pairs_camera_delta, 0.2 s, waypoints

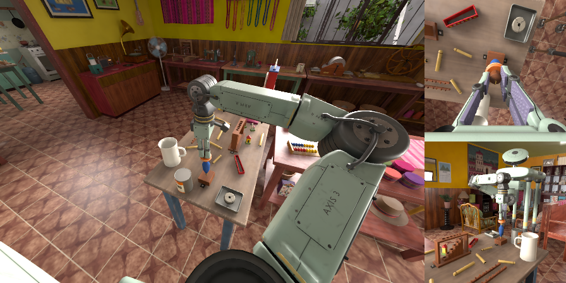R -26 38 565, 0 76 65, -23 63 -74, 21. Base. Camera 583, 0 -76 -65

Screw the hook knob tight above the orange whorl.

position x=+0 y=+0 z=-1 rotation rx=+0.0 ry=-4.2 rz=-3.6 grip=+15 | base forward=+0 left=+0 turn_left=+0.0
